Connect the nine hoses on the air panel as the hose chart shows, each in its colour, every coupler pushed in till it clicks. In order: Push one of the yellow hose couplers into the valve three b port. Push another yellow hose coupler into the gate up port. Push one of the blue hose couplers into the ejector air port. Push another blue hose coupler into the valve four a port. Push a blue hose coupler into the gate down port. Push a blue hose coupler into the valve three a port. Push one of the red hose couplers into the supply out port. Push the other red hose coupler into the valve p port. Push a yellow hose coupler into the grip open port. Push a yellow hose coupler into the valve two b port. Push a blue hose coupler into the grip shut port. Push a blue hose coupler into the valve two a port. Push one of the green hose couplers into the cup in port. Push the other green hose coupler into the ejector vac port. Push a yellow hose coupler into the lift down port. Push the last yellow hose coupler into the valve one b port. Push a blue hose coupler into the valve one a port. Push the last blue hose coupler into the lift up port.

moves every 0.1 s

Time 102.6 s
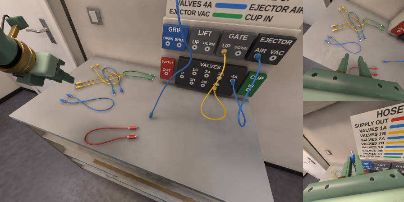C546 R511485356501531595600500499012e569510297 L433564332507582557599500489028e370523259 E500546

hold
hold
R499514489496501500500
R497530478493501500500
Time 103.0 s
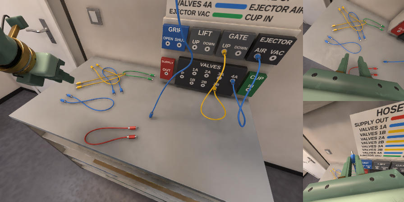C546 R510487354502533594600500498012e570510297 L433564332507582557599500489028e370523259 E500546

R497540471491502500500
R498545468489502500500
R501548468488503500500
R505551469487503501500
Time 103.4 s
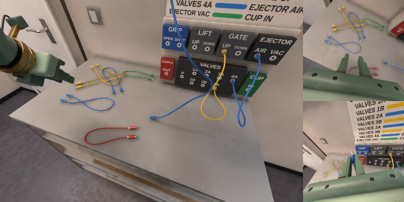C546 R509507341504545589600500496012e575509295 L433564332507582557599500488028e370523259 E500546

R512552473486503501500
R520552477485504501500e521502495
R527549483486504501500e524512498
R534548488486504501500e531520498
